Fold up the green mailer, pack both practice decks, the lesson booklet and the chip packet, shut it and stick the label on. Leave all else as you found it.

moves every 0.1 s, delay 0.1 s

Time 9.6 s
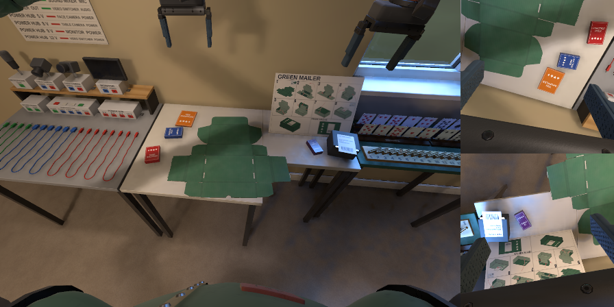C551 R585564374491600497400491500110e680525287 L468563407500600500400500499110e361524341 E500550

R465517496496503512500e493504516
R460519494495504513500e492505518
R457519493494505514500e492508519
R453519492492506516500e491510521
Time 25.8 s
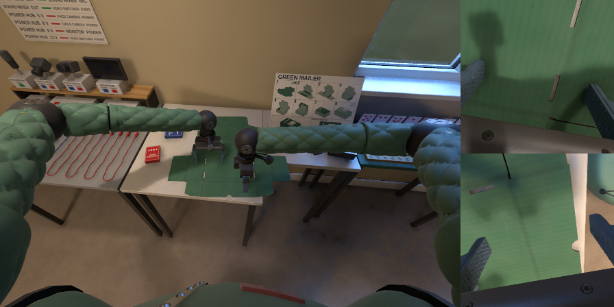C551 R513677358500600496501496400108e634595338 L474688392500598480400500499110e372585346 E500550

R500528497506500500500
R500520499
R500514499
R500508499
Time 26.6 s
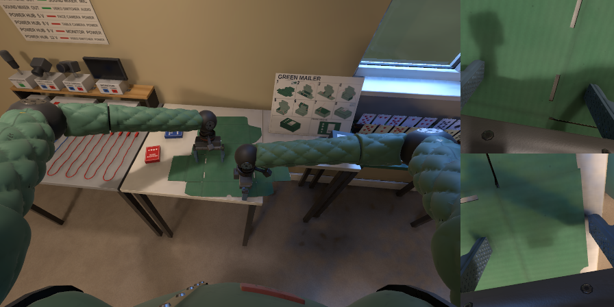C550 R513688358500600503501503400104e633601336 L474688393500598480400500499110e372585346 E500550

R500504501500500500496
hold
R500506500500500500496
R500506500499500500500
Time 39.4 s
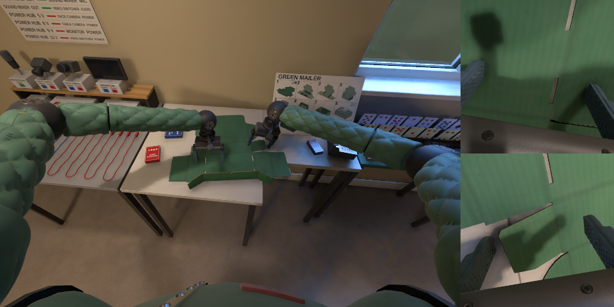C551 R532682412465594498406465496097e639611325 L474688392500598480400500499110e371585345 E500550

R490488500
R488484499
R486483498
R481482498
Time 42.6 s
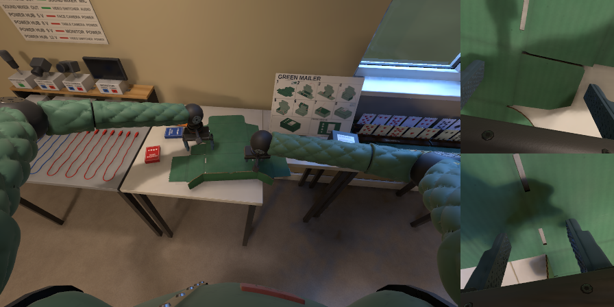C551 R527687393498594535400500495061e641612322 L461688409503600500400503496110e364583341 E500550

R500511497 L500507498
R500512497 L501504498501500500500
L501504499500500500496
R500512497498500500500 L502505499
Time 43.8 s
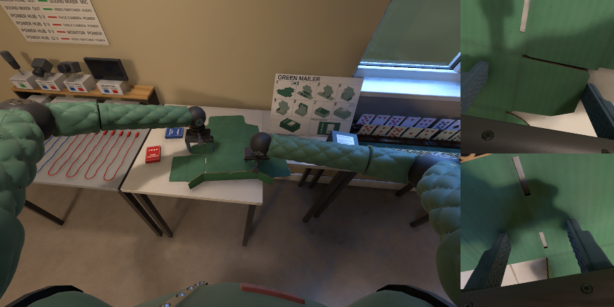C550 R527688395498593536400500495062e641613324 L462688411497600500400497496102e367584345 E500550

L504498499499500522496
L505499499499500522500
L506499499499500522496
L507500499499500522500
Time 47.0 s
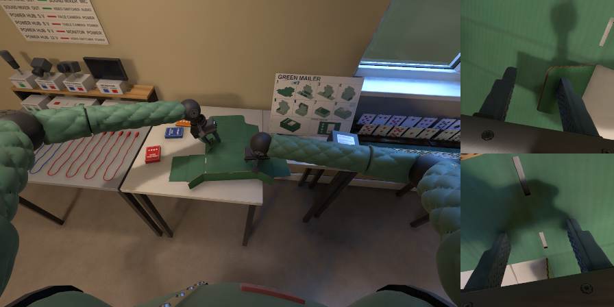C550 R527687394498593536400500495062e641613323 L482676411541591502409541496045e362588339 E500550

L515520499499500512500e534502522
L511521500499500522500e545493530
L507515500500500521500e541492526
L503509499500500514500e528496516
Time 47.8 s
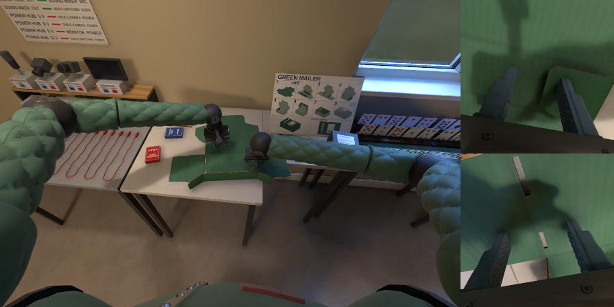C550 R526688394498594535400500495062e640613323 L486683411522598501403522496044e373587347 E500550

L474470499501500478500
L471476499499500492491e473495483
L475489500488502505500e504491506
L480501501475505513500e532494524
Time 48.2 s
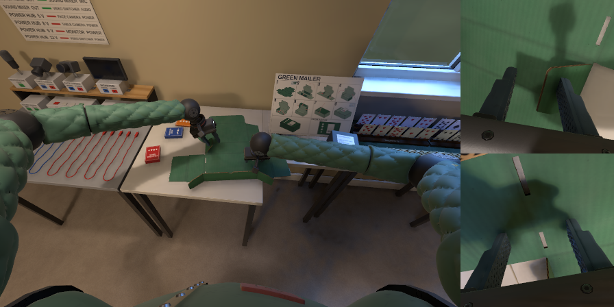C550 R527687394498593536400500495062e641613324 L478674411539592500408539495045e361587338 E500550

L484507501467507516500e551499533
L484506501466507517500
L483506500467507518500
L485505500469507517464
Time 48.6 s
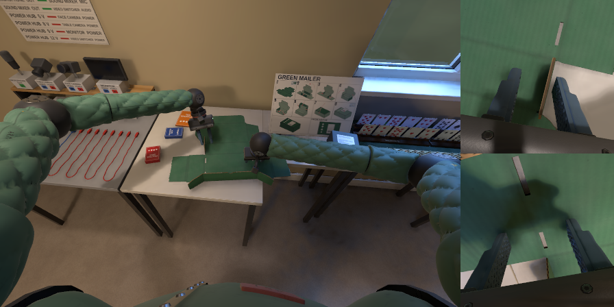C550 R526688394498594535400500495062e640613323 L469677411517588456401515492036e374585348 E500550

L491502500480504511500
hold
hold
L499499498
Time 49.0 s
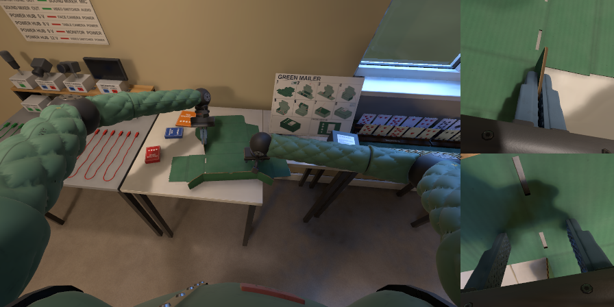C550 R526688393498594535400500495062e640613323 L466678412504577437400501494002e390588354 E500550

hold
L501499498501501501500
L501497494511501501500
L501494489523501501500e467481491
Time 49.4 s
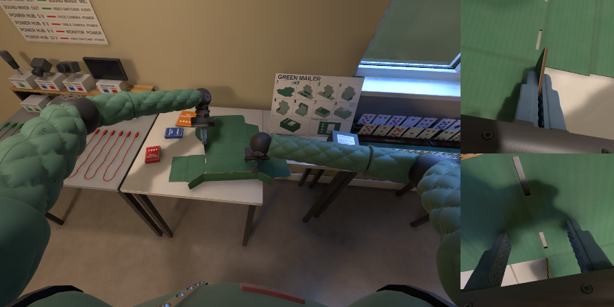C550 R526688393498594535400500495062e640613323 L467678411502581441400499495002e388586354 E500550

L499493485530501500500e458478487
L499494484530501500500e462480486
L500495484529501501500e468484486
R500512498499501500497 L501497485529501502500e475488488
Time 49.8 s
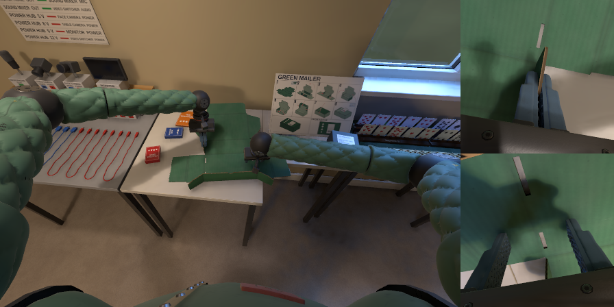C550 R527688394498594535400500494062e641613323 L467676407502597476400500495002e373578349 E500550

R500512498499502500497 L501498484530501502500e478492488
R500512498499502500497 L501500484529501501500
L501502483528502501500
L501503484529502501500
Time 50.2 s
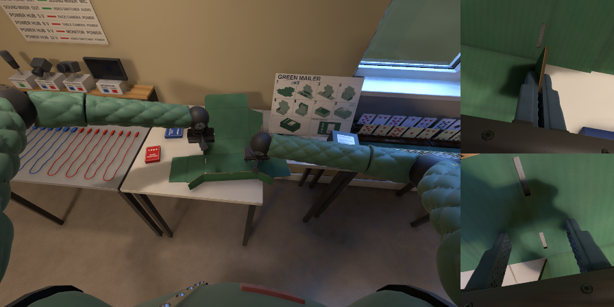C550 R526687394498594535400500494060e641612323 L467676400499597526400500494002e360574341 E500550

L501505484529501502500
L501507484527501502500e496524491
L502511485517501501500e501518496
L502515487e503515498
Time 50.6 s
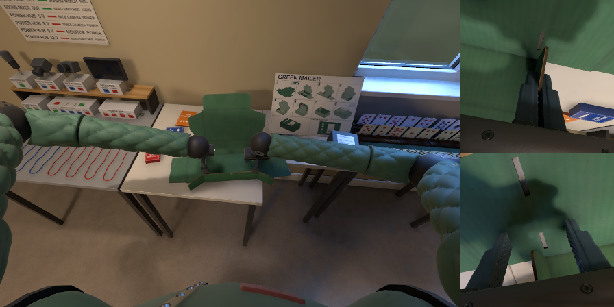C550 R526687394498594535400500494060e641613324 L467677396497581559400500494002e357581338 E500550

L502520488e504514499
L501522490e505512500
L501518495
L501513499
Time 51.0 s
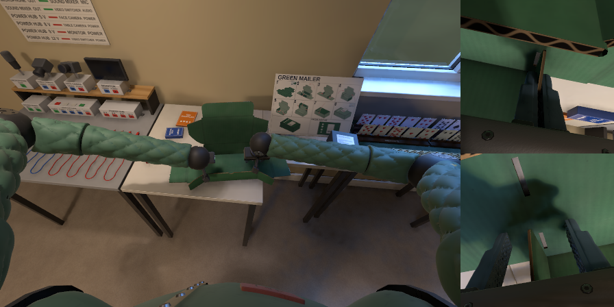C550 R526688395498593536400500494060e640613325 L468682393497579562400500495003e357586338 E500550

hold
hold
hold
R500508507 L500504511
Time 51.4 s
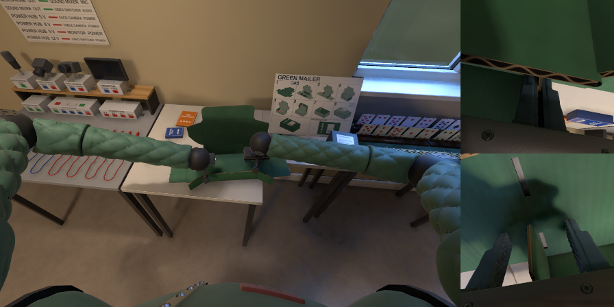C550 R526688395498594535400500494060e640613325 L468683392497579561400500494002e358586338 E500550

R500504516 L499502519
R499504523 L499501525
R500504522e490498510 L499501523e507495506
R500504521 L499500520
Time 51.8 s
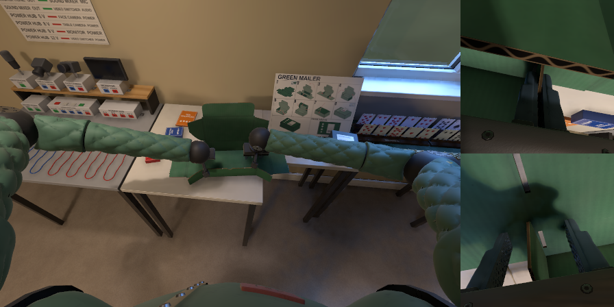C550 R526687400498594534400500495059e638612326 L468683399497581559400500495003e358585338 E500550

R500504520 L499500520
R500504520 L499500520
R500504521 L499500520
R500508514 L499502513e507500505
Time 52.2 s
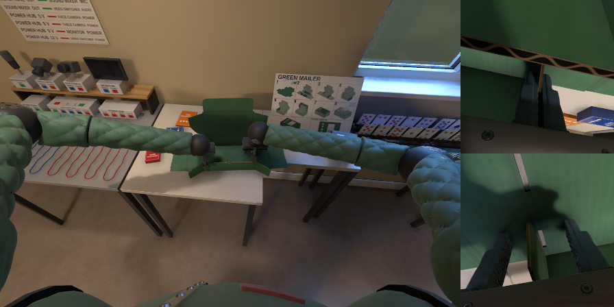C550 R526687408499594534400500496059e635611329 L467683407497581558400500495002e360584340 E500550

R501511506 L500504505
R501512501
L500505500
hold
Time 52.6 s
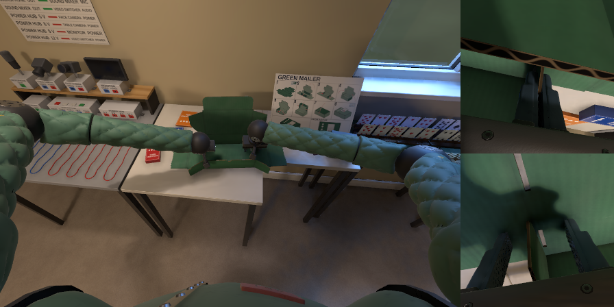C550 R526688411498594535400500495059e634612331 L467683410497581559400500495002e362583341 E500550

hold
R500502501
R497493501500500500496
R489488499e492496508
R482486497
R484487494500499500496
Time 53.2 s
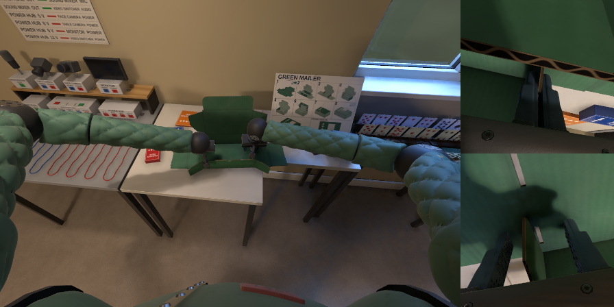C550 R524686411498594534400500496055e633611331 L467683409497581559400500495002e361583340 E500550

R489487494
R494483494500500500495
R498476492 L500505500
R501460488496500500500
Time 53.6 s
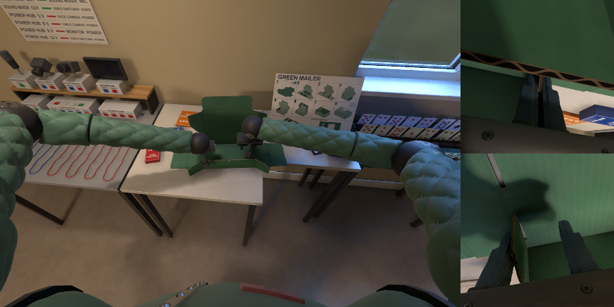C550 R519681408498594534400500495046e631610333 L467683409498580559400501495002e361583340 E500550

R506448484492500500540e509477506
R517452482489500500540e515475502
R529466481489500500540e522480493
R543494484488500501535e527490483
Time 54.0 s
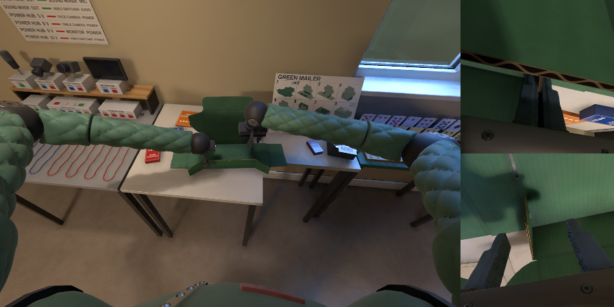C550 R522663403498597526400500495074e636601333 L467683409497580559400500495002e361583340 E500550

R552519487488500501500e528498477
R556533490488500500500e526503475
R552535491489500500500e520504478
R541544492491500500500e511510483
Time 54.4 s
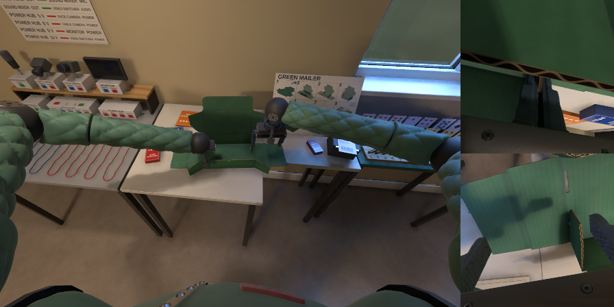C550 R541667397497599510400498495109e648598324 L467683409497580559400500495002e361583340 E500550

R526551494494500500500e501516490
R511541497497500500500
R504528499
R499513499
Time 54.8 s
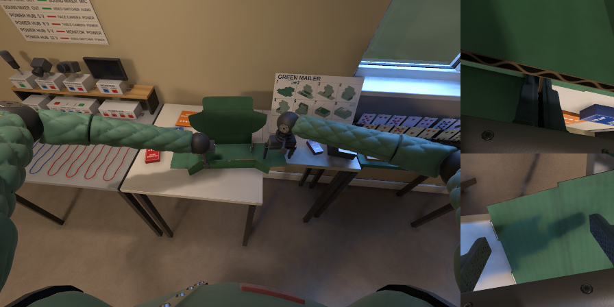C550 R553686395497600500400497495109e651603318 L467683409497580559400500495002e361583340 E500550

R499509499
hold
R499506499500500500496
R498506499
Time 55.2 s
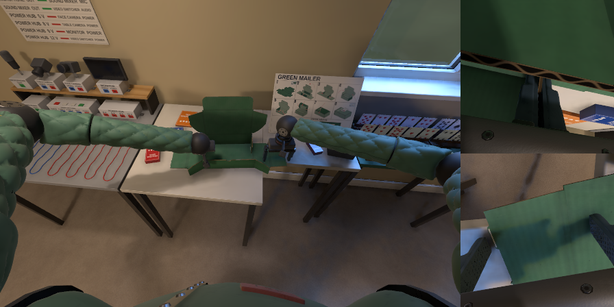C550 R554689396498600500400498495109e651605319 L467683410497580560400500495002e361583341 E500550

R497506499500500500496
R498507499500500500496
R498508498
R499509498500500500496
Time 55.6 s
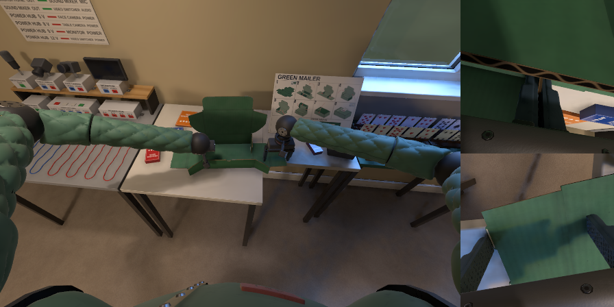C550 R553689396497600500400497495103e650605319 L467683410497580560400500495002e361583341 E500550

R498510498500500499500
R499507499500500492496
R498502499501500483500
R497500498501500478496
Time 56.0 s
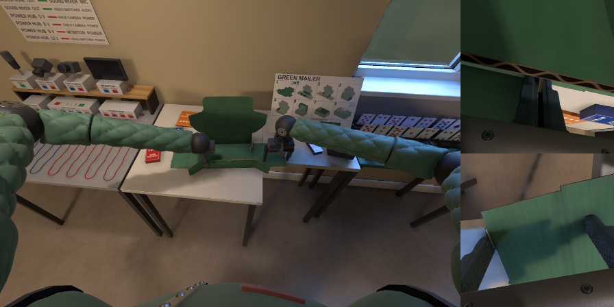C550 R553688397503600500400503495100e647604323 L467683410497580560400500495002e361583341 E500550

R496500498501500478500
R495500498501500478500e468500528
R494500498501500478496e465500529
R493501498501500478500e463500529
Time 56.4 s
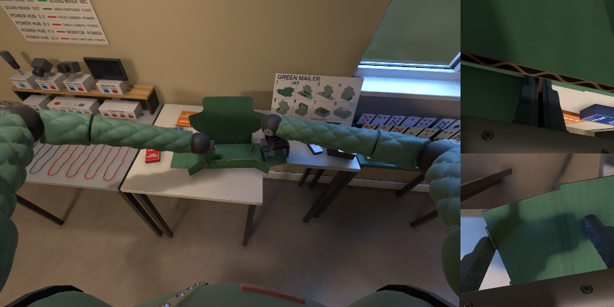C550 R552685396527596501404527496099e641603330 L467683410497580560400500495002e361583341 E500550

R492502498501499479496
R491503498501499478500e461499527
R491504498501500480496e460491529
R493506498501500487496e471490522
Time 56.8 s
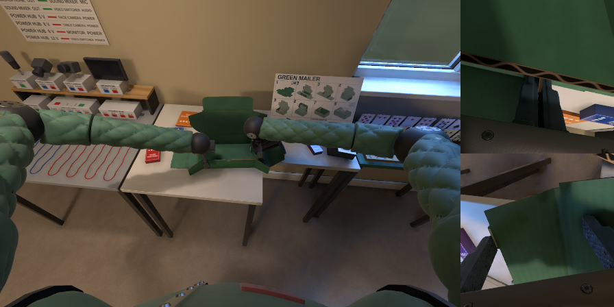C550 R550681397555584503416555496094e628601340 L467683410497580560400500495002e361583341 E500550

R496509498500499495496e486499509
R499510498500499500496e495506501
Re497506499
R500511498500499502496
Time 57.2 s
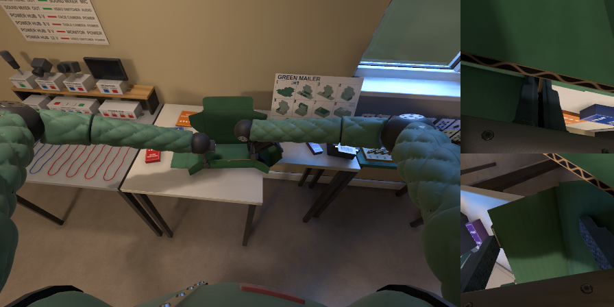C550 R549680397565576503424565497088e622597346 L467683410497580560400500495002e362583341 E500550

hold
R500510498500499503511
R503500499500499511500e515486497
R506487499499499520500e533476489
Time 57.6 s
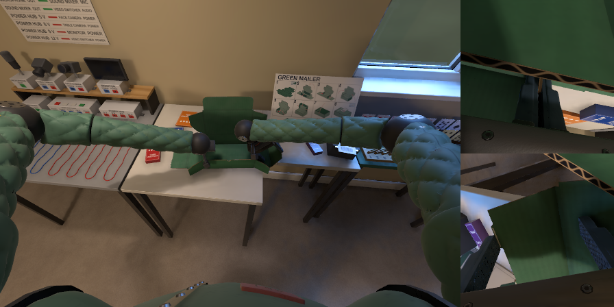C550 R549680397564576503424564497087e622597346 L467683410497580560400500495002e362583341 E500550

R503472498499500527500e544478479
R501460496500500529460e548483472
R492464483504499526460
R482475469509498522460
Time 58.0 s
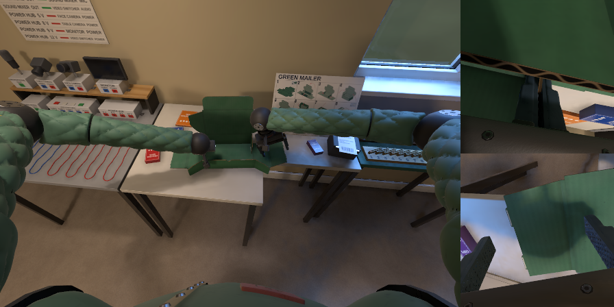C551 R550671395536593502407536496098e639587337 L467683409497580560400500495002e361583339 E500550

R475483461511498519460
R474487461512498519460
R472497464512498519461e520512474
R470509467511498518500e515517477
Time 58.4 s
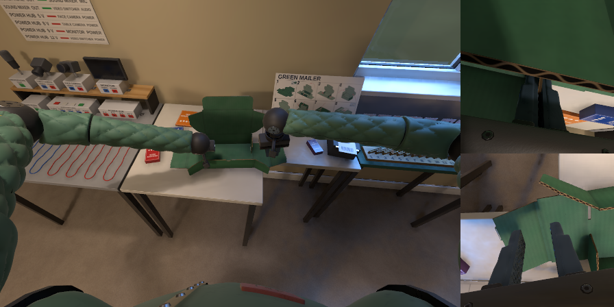C550 R542663382508598516400509496019e652588325 L467683409497580560400500495002e361583340 E500550

R474523476509498515500e506523482
R481534486507499511500e500527486
R489543497e496526492
R496542505e492521498
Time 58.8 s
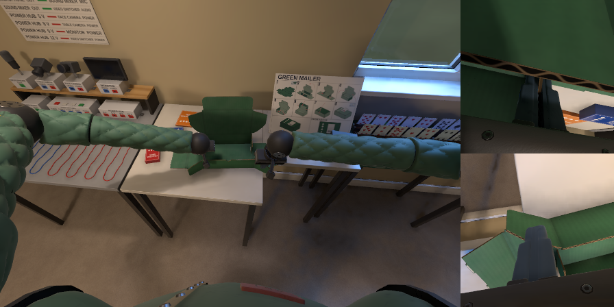C550 R532671372487595529401488493000e656597317 L467683410497580560400500495002e361583340 E500550

R508523513500500501500e498507498
R518504519e506494497
R519493525500500501500
R513494528498499502500
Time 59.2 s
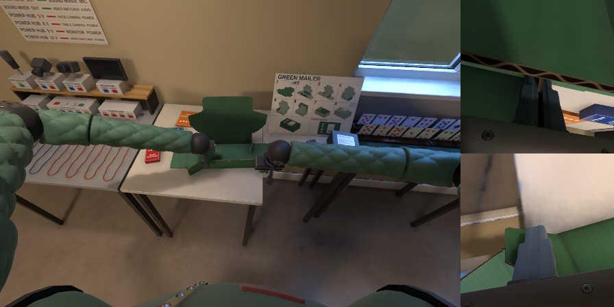C550 R535682378485594530401486493000e657599315 L467683409497580560400500495002e361583340 E500550

R503495529496499504500
R495496528494499506500
R487497525490498506500
R481498521487498504500e475499527
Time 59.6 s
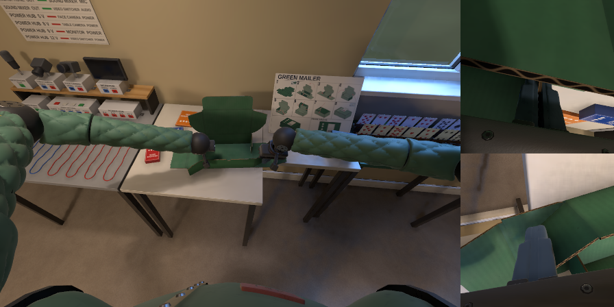C550 R536681390478595522402479493000e654597319 L467683410497580560400500495002e361583340 E500550

R476500515487498501500e469501531
R473501509487499499500e466504531
R474502501488499497500
R476501496489499495500
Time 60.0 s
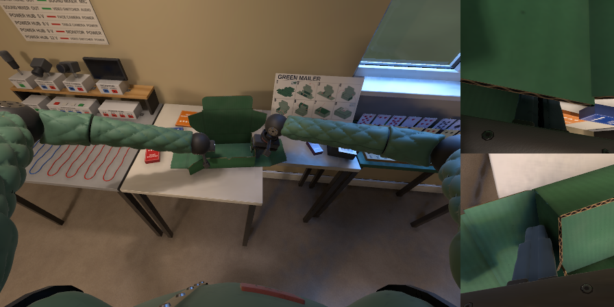C550 R527681395477597503403477495000e642598330 L467683409497580560400500495002e361583340 E500550

R479503492491499494500
R481503489491499495500
R486503487493499496500
R491502488495499496500
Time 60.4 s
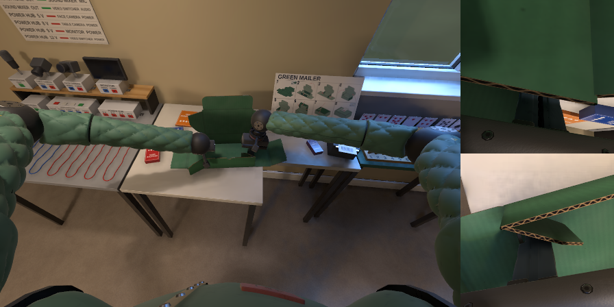C550 R519682392484598489401484496000e633599336 L467683409497580560400500495002e361583340 E500550

R495501492
R498500497499500499500
R500499498499500500500
R501499500500500501500
